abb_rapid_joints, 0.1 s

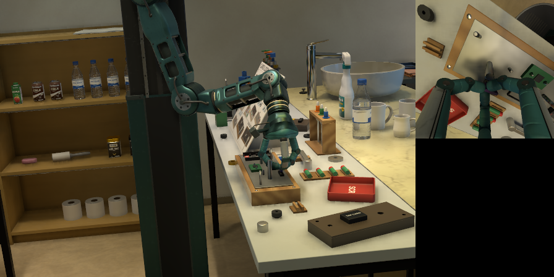R joints -65 11 97 -39 -86 -121, 321 323 883, 7 0 -100, -100 -1 -7, 5, tips 0 -8 135, 11 6 137, -9 5 136. Torso joints 758. Base. Camera 1736 48 1373, -96 5 -26, 7 100 -7
MoveAbsJ [-64.5,10.7,96.6,-38.9,-85.6,-120.7], vmax, fine, tool0;
g_MoveTo 4.8;
Set_thumb [0.0,-8.2,135.4];
Set_index [11.2,6.5,136.6];
Set_middle [-9.5,5.5,136.4];
Set_torso [758.3];
Set_base [0.0,0.0,0.0];

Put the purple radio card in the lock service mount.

MoveAbsJ [-64.6,10.9,96.1,-39.0,-85.5,-120.4], vmax, fine, tool0;
g_MoveTo 0.0;
Set_thumb [0.0,-8.0,135.5];
Set_index [1.2,3.4,129.7];
Set_middle [-1.5,2.5,130.6];
Set_base [-0.2,0.0,0.0];
